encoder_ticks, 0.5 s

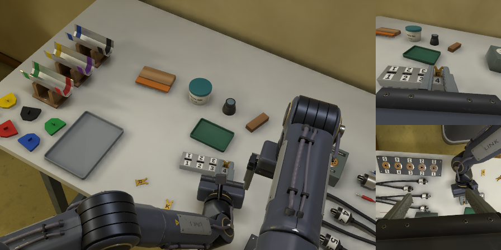R joints 6 10 7 82 -21 89 2, 430 -314 271, 0 0 -100, 0 100 0, 110. L joints -60 84 -19 69 -95 54 -44, 597 -188 45, 95 14 -26, 15 -99 1, 18. Torso joints 480. Camera -21 -249 989, 59 17 -79, 35 -94 6
2118,2157,2131,2983,1806,3058,2067,110,1371,2999,1834,2834,970,2667,1544,18,480

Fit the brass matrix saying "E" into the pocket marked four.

2118,2157,2131,2983,1806,3058,2067,110,1372,3008,1833,2831,968,2667,1550,13,480
